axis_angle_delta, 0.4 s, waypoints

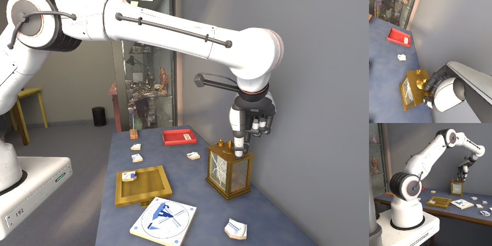R 769 80 158, -1 0 -100, 35 94 0, 14, tips 22 48 177, 33 83 178, 9 84 178, -15 61 80, -31 59 73. Base. Camera 627 -439 398, -4 95 -30, 100 4 -1

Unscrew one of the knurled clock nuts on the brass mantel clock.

position: -0.1 0.0 0.1; rotation: 0.00 0.02 -1.00 12.6; gripper: 1.9; thumb: 0.0 -0.4 0.0; index: 0.0 0.3 -0.1; middle: 0.0 0.4 0.0; ring: 0.0 0.0 0.0; little: 0.1 0.0 0.0
